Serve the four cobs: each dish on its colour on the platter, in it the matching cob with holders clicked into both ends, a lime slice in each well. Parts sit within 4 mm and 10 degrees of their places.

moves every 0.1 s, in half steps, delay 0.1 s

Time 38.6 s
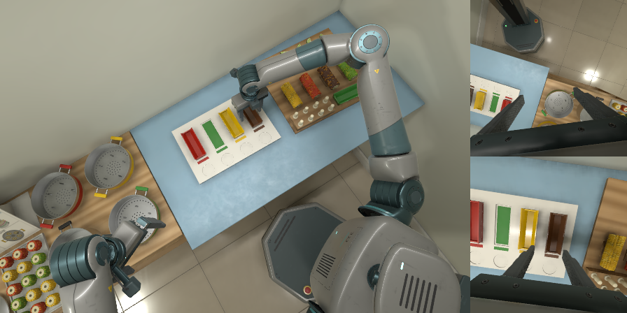C575 R497746358499600501587500550072e580661370 L426679236500600500445500416128e455627157

R517452344e471450473
R516452342e463448466
R516450342e456446462
R516450342e451444456
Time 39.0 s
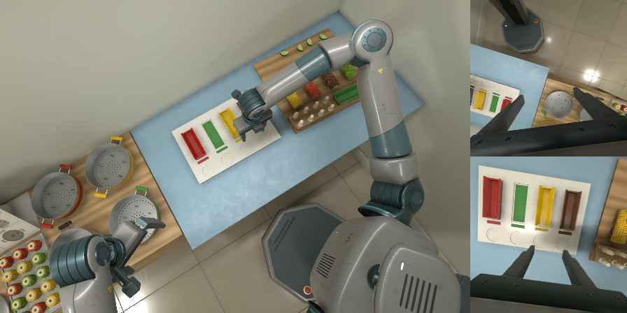C575 R499738333499600501587500550072e576652366 L425679236500600500445500416128e455627157

R516448342e447440448
R519450343
R517448344
R517448344
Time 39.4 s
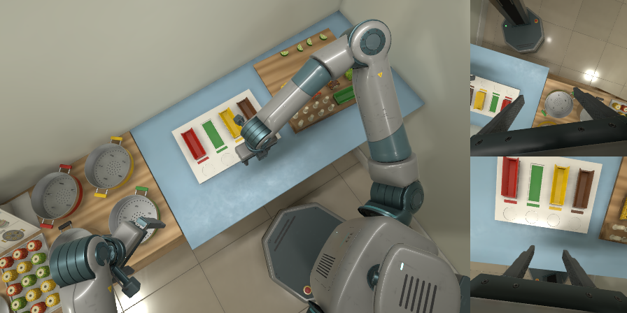C575 R501730307499600501587500550072e568641357 L425679236500600500445500416128e455628157

R516448342
R516448342
R517448344e441436403
R516450351
